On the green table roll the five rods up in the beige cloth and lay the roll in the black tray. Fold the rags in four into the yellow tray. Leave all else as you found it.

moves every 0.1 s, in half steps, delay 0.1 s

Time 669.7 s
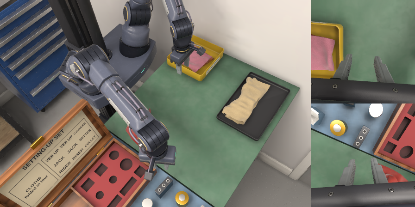C557 R477733336500600500401500514031e429663397 L501743451500600500440500420044e480641513

L472506477500468500500
L472504477500468500500
L472506477500466500500
L472506477500464500500
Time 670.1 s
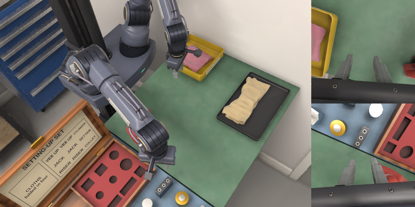C557 R477733336500600500401500514031e429662397 L495744445500600500463500407041e478641507

L472506477498466501496
L471506475498466501500
L471506475500466500500
L472506477500466500500
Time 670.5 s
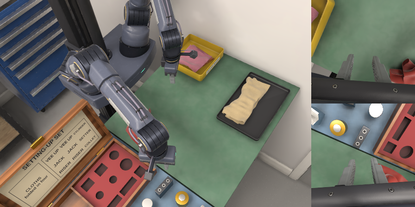C557 R477733336500600500401500514031e429662397 L490746440500600500487500401037e475641502

L472506477500468500500
L472506477500466500500
L472506477499466498495
L472506477499466498500
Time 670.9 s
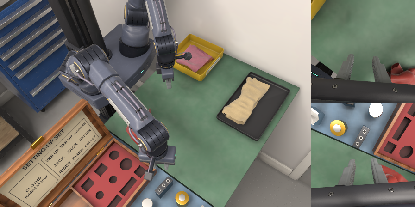C557 R477733336500600500401500514031e429662397 L485747435500600500508500400037e472642498

L472506477498468501500
L472506477498466501500
L472504477500466500500
L472506477500466500500
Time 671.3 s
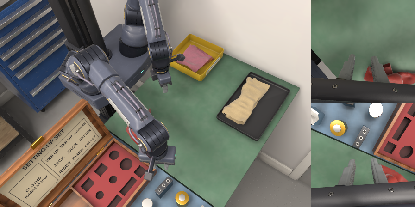C557 R477733336500600500401500514031e429662397 L479749430500600500532500405032e468642493

L473506479500468500500
L472506477500466500500
L472506477500466500494
L475508478497466499500
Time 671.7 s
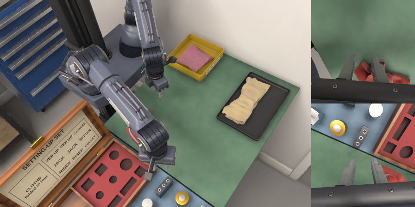C557 R477733336500600500401500514031e429662397 L474750425500600501553501415032e462644487

L477510481497466499500
L476514484500468500500
L478520487500468500500
L481522488500466500500
